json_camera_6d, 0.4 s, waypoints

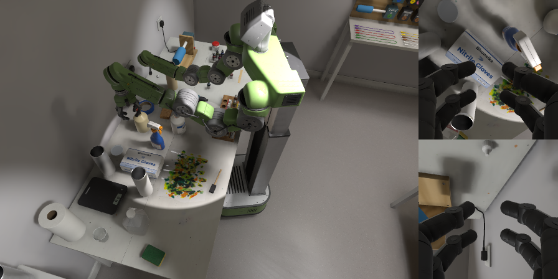R -386 -534 1806, -1 -19 98, -100 2 -1, 27, tips 18 -22 147, 18 22 146, -18 22 147, -18 -22 146. L -383 -125 1267, 0 57 82, 89 -38 27, 28, tips 18 22 147, 18 -22 147, -18 -22 146, -18 22 146. Base. Camera 1328, 1 -58 -82
{"right": {"position": [-0.386, -0.534, 1.806], "rotation": [0.013, 0.982, 0.186, -1.000, 0.015, -0.008], "gripper": 0.027, "thumb": [0.018, -0.022, 0.147], "index": [0.018, 0.022, 0.146], "middle": [-0.018, 0.022, 0.147], "ring": [-0.018, -0.022, 0.146]}, "left": {"position": [-0.383, -0.125, 1.267], "rotation": [-0.464, -0.730, 0.501, 0.886, -0.380, 0.266], "gripper": 0.028, "thumb": [0.018, 0.022, 0.147], "index": [0.018, -0.022, 0.147], "middle": [-0.018, -0.022, 0.146], "ring": [-0.018, 0.022, 0.146]}, "base": [0.000, 0.000, 0.000]}

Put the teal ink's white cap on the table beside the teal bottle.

{"right": {"position": [-0.386, -0.481, 1.899], "rotation": [0.012, 0.983, 0.186, -1.000, 0.016, -0.020], "gripper": 0.027, "thumb": [0.018, -0.022, 0.147], "index": [0.018, 0.022, 0.146], "middle": [-0.018, 0.022, 0.147], "ring": [-0.018, -0.021, 0.147]}, "left": {"position": [-0.384, -0.080, 1.332], "rotation": [-0.464, -0.730, 0.501, 0.886, -0.381, 0.266], "gripper": 0.028, "thumb": [0.018, 0.022, 0.147], "index": [0.018, -0.021, 0.147], "middle": [-0.018, -0.021, 0.146], "ring": [-0.018, 0.022, 0.146]}, "base": [0.000, 0.000, 0.000]}
